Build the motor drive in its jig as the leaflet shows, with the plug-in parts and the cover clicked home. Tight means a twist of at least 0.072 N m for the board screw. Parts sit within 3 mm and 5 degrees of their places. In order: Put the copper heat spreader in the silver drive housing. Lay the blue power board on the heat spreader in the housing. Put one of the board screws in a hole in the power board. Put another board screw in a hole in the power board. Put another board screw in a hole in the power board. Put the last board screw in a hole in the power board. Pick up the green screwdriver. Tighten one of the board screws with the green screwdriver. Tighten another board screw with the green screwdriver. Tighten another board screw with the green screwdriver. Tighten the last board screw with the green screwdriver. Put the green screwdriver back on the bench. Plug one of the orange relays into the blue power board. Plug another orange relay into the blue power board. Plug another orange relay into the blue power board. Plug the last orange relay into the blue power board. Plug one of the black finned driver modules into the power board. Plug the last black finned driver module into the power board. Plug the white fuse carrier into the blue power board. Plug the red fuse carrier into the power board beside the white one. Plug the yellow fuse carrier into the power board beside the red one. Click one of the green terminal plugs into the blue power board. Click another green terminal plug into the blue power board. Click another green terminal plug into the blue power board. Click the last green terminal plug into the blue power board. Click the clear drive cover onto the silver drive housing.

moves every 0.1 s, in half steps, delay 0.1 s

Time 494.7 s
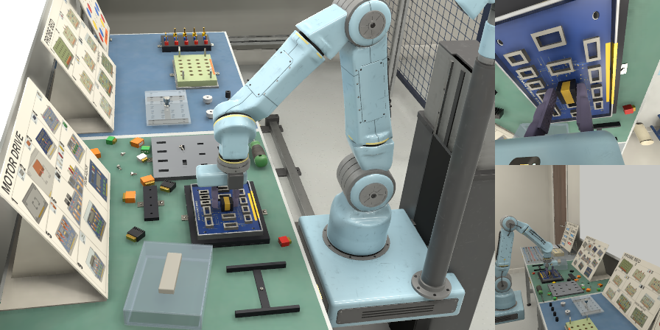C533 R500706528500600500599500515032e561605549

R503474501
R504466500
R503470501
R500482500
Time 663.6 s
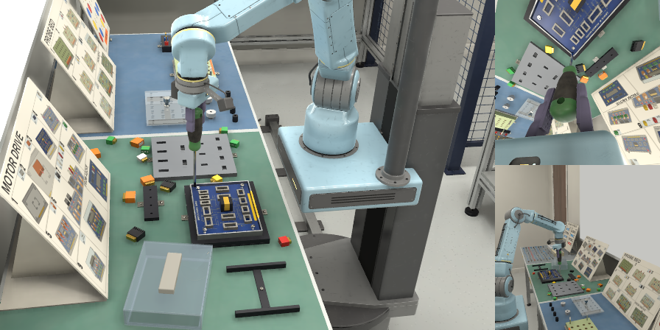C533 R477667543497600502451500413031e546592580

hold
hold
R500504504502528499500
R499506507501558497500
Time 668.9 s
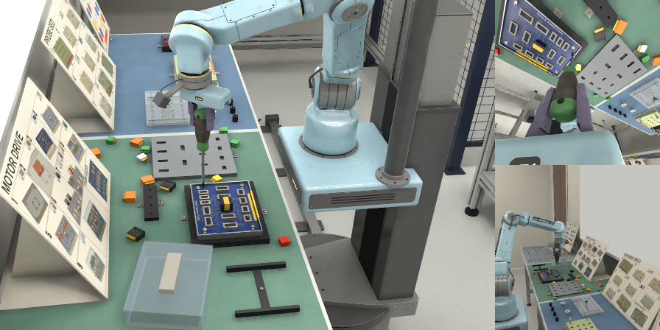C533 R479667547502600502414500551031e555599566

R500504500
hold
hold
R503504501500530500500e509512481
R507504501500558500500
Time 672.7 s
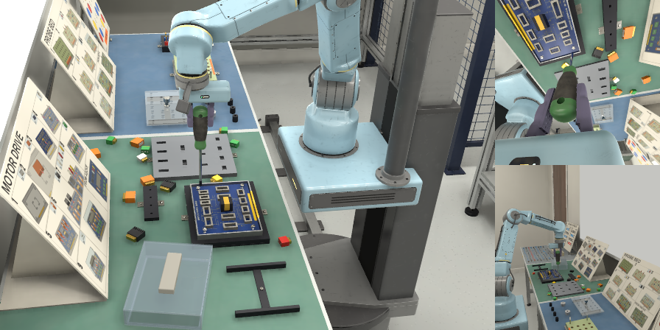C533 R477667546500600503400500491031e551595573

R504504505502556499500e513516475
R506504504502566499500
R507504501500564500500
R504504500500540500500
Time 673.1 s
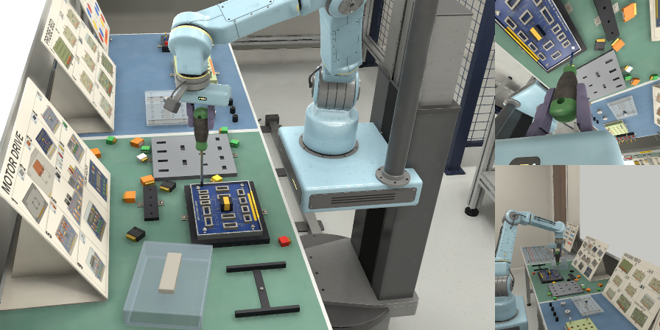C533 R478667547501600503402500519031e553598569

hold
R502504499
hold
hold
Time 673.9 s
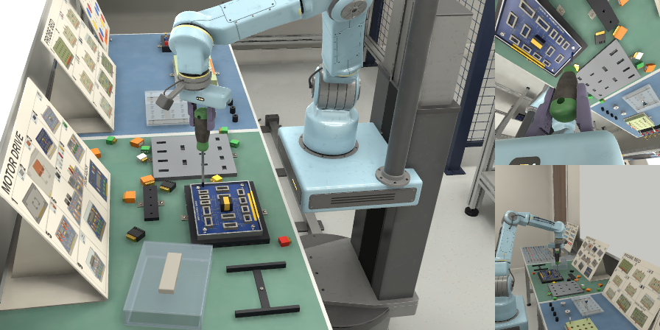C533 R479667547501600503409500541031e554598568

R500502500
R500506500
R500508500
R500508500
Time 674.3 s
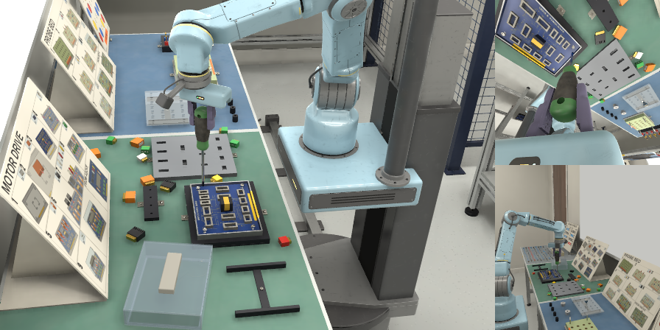C533 R479667547501600503409500541031e554598568

hold
hold
R499488498499488498500
R498474496499468498500
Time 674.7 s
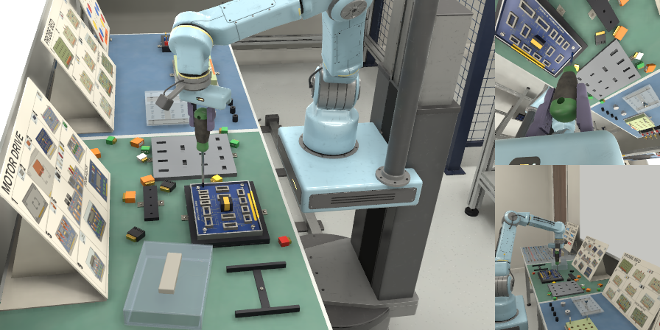C533 R479667547502600503408500540031e554599568

R499474492498434501500
R501486487500406500500
R502492484500392500500
R505496485499390498500
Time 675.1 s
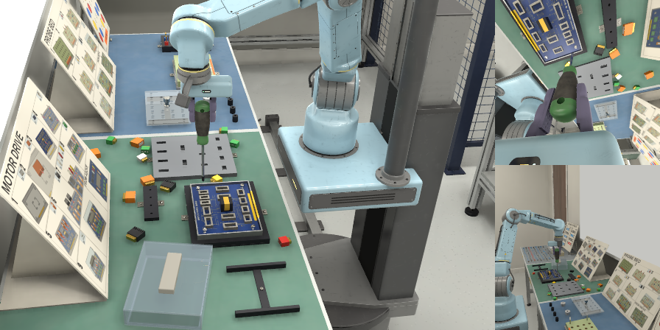C533 R478663545500600503401501486031e552595574

R507498486500390500500e489486526
R510500487500390500500e493488525
R513500490500388500500e494486526
R511500495500390500500
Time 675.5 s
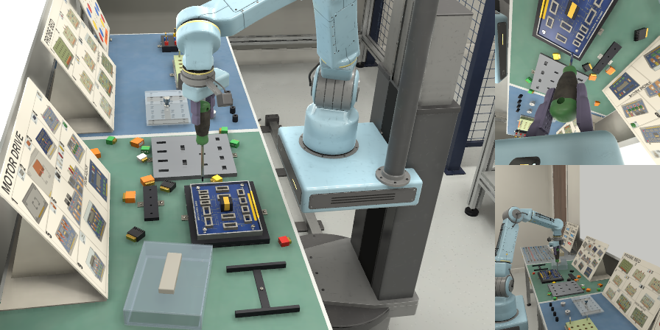C533 R480663542498600502445501417031e549591580

R514500496500390500500
R513500501500390500500
R512498504500392500500
R510498504500394500500
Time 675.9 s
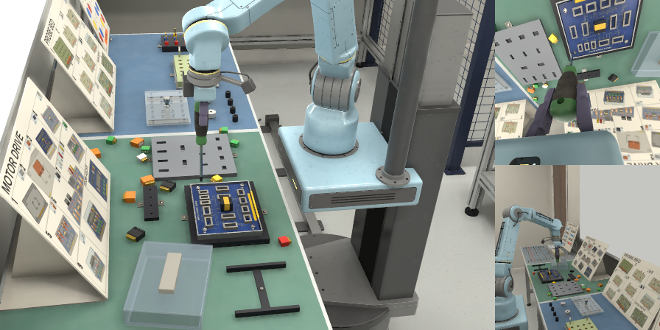C533 R483663542497600500526501403031e547588587

R508500508500398500500
R505500511500400500500
R503498512500402500500e497494519
R501498513500402500500e498496516
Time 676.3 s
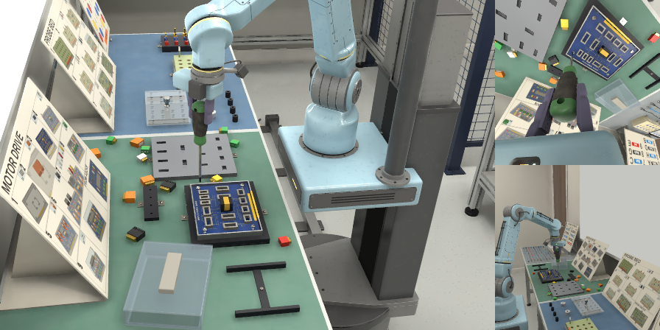C533 R484663544497600498586501450031e545586593

R498500512500404500500
R494500511498402501500
R493500509498404501500
R493500509500404500500
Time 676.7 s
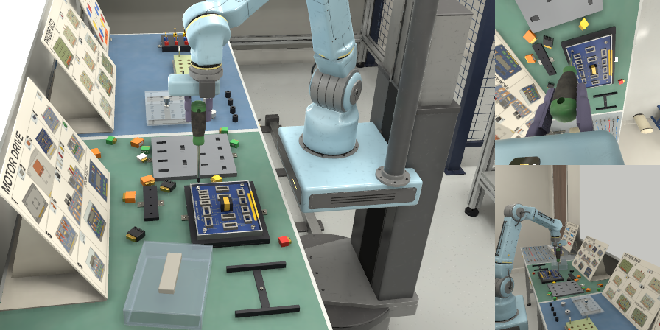C533 R484663546499600496598502521031e544586597

R490498508500406500500
R488500507500404500500
R487502505500406500500
R486504504500414500500
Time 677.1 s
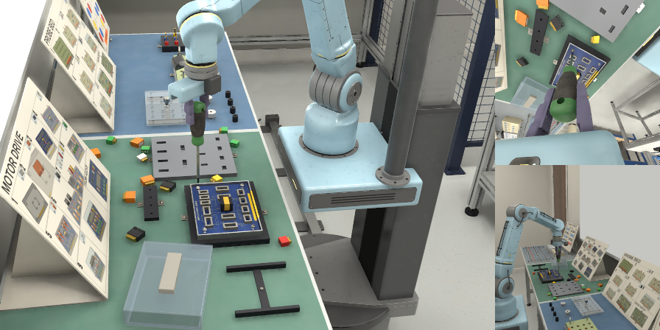C533 R481663548501600497559501581031e540586599

R490504502498430501500
R494504500498454501500e494502496
R497502499500480500500
R499500498
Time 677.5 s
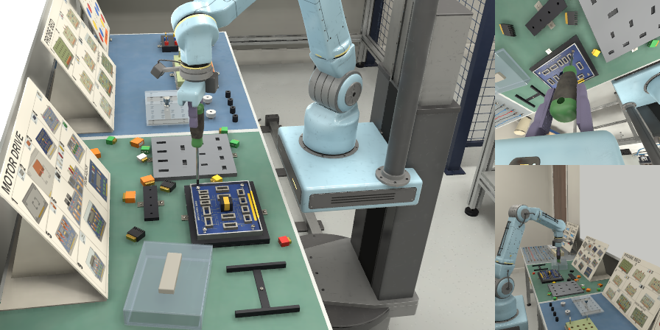C533 R480664548502600498518502598031e537587599

hold
R501498502500500500500
hold
R500500500
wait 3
R500504500
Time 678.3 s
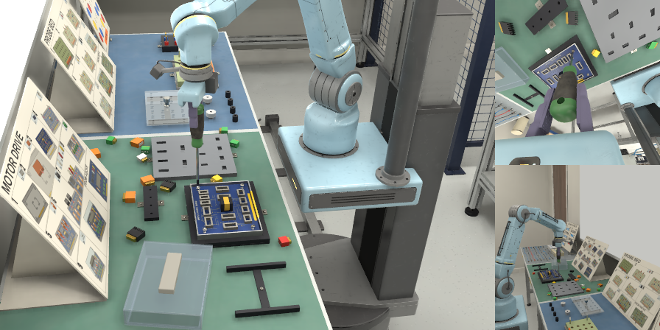C533 R480664548502600498517502598031e537587599

R502508499
R502508499
R500506500
R500508500
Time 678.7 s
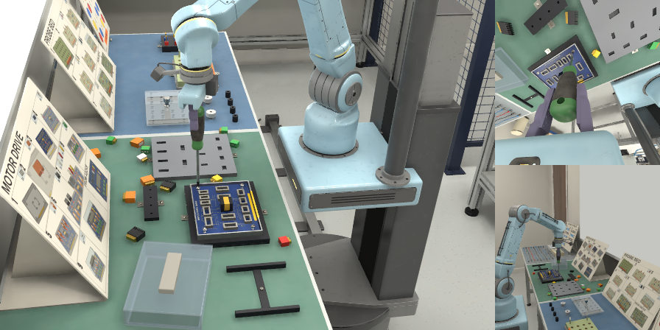C533 R480665548502600498517502598031e537587599

R500510500
hold
R499504498500498500500
hold
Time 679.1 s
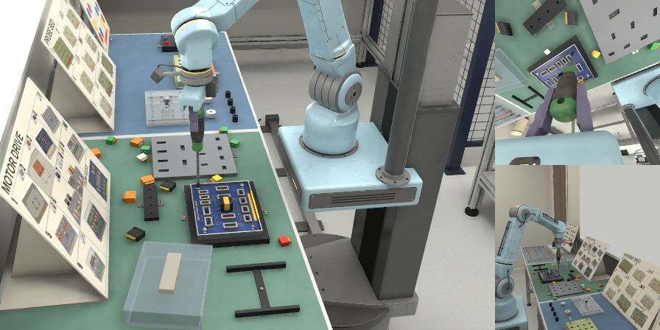C533 R480666548502600498517501599031e537587598

R499504498500500500500
R500504500500508500500
R506506498500542500500
R512506497500580500500
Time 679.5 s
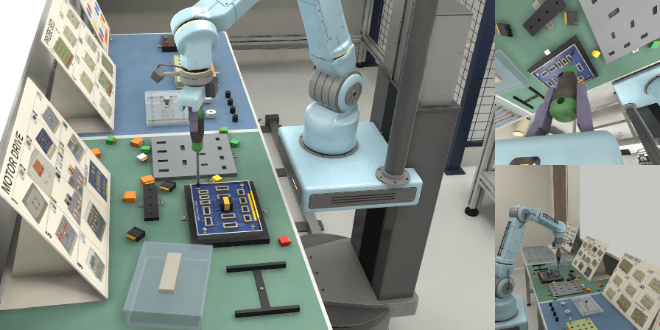C533 R480666548502600498523501597031e537587598

R513506495500596500500
R512506493500598500500
R510504492500594500500
R509504490500596500500
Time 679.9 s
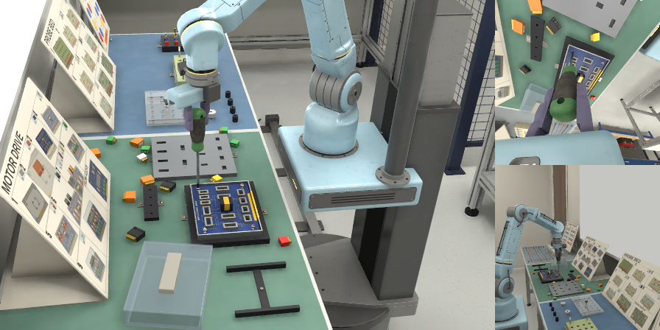C533 R482666547501600497575501566031e540587597

R505504487500596500500e516502481
R503504486500598500500e516504476
R503504486500600500500
R498504486500602500500
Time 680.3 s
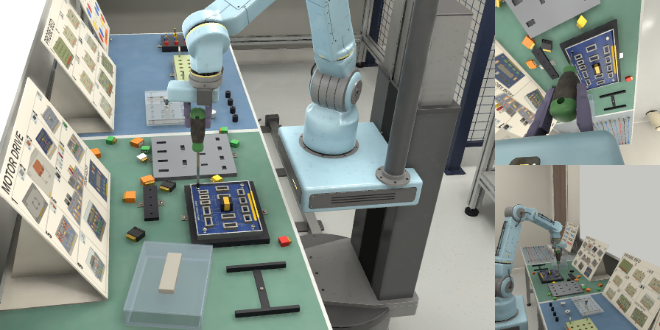C533 R484666544498600497599501490031e543587594

R496504486500602500500
R492504486499604498500
R491504489499604498500
R489504489500606500500e511514463
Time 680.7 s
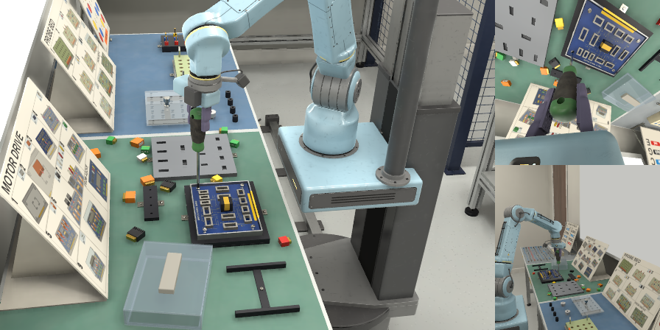C533 R482666541497600499564501423031e545588589

R488504492500610500500
R487504495500612500500
R484504498500610500500
R486506502500610500500
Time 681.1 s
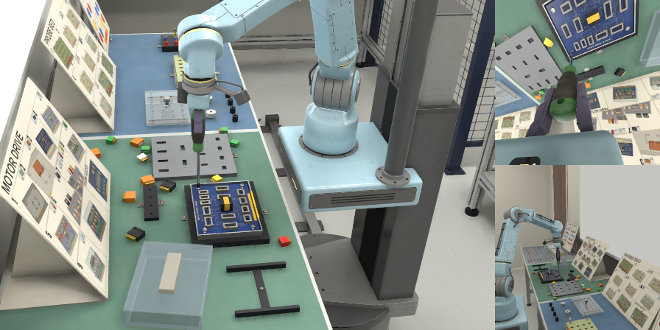C533 R480666540497600501487501401031e547591582

R484506504500612500500e509522459
R486506508500612500500e513524458
R489506509500612500500e514522460
R492506512500610500500e513522462
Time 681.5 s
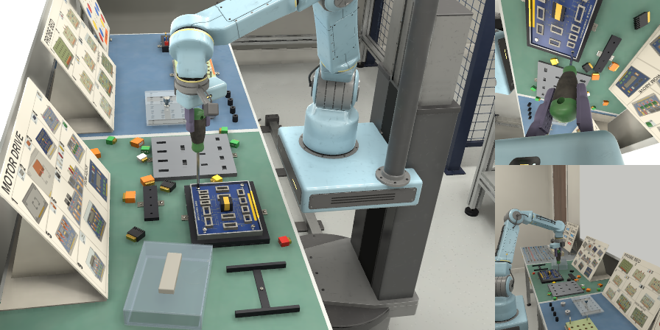C533 R477666541499600503418500443031e549595574

R495506513500612500500e514524462
R497506514500614500500e518526460
R499506513500610500500e517528458
R504506514500612500500e521532457
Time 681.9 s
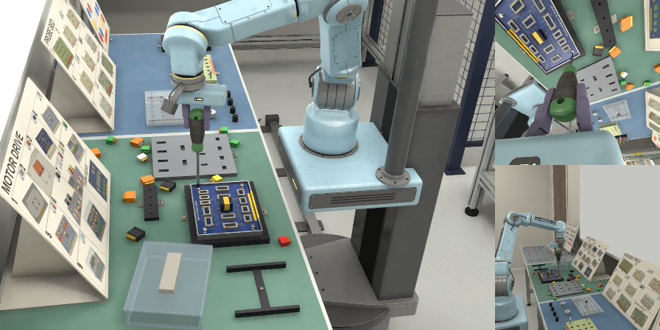C533 R476666544501600502403501524031e552600566

R507506512501610502500
R509506511501612502500
R510506509500610500500
R514506507500612500500
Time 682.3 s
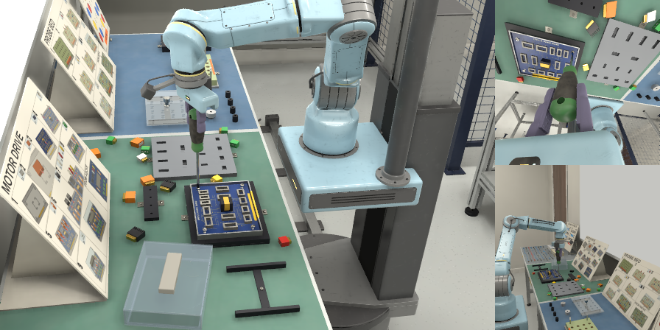C533 R477666547503600500452501588031e556607557

R515506505501612502500
R512504502503580501500
hold
R502504499501506502500
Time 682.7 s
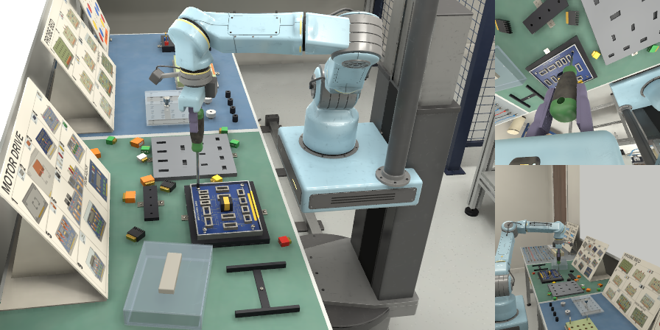C533 R480666548503600498514501599031e560617547

hold
hold
R497498499500496500500
R497488499500488500500
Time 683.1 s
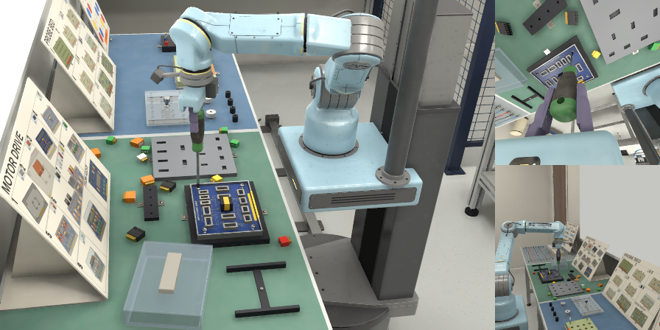C533 R480666548502600498516501599031e561617547

R496486500500474500500
R494492500500458500500
R490500498500434500500
R490500496500406500500
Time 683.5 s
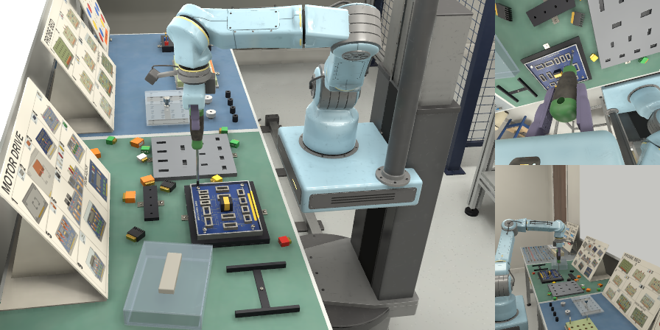C533 R479665548503600499491501600031e560614550

R488498492500392500500
R489498489498390501500
R492500486498388501500
R494498485500388500500
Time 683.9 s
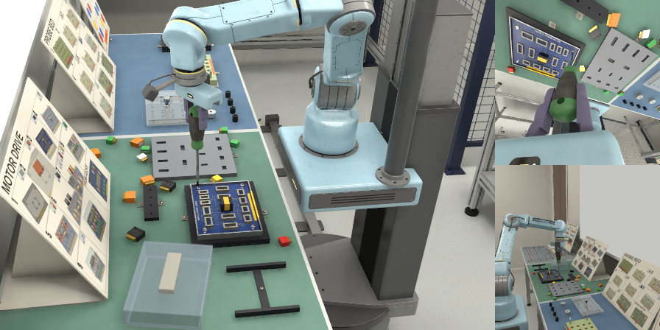C533 R476665546502600501421500562031e555604560

R498498486500392500500
R502498484500390500500
R505498485500390500500
R505500487500390500500e486484530
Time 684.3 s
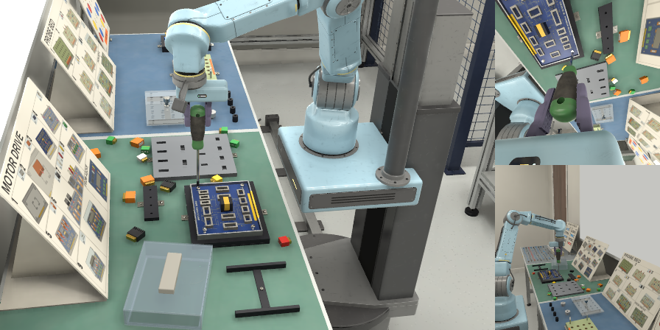C533 R476665542499600502402500483031e551598570

R509500490500388500500e490484528
R513500490502390499500
R515500494502390499500
R514500496500392500500
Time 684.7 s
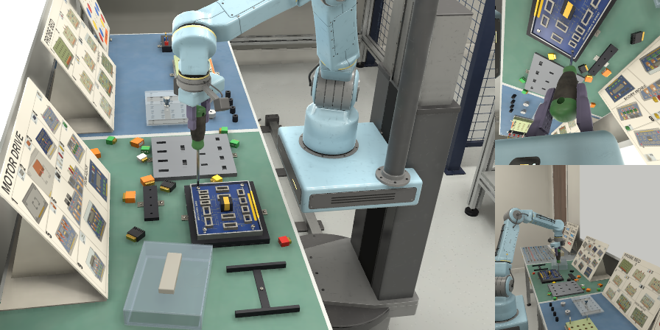C533 R478665540497600502448500414031e549594577

R514498498500390500500
R516498502500390500500
R515500505500390500500
R512500508500394500500
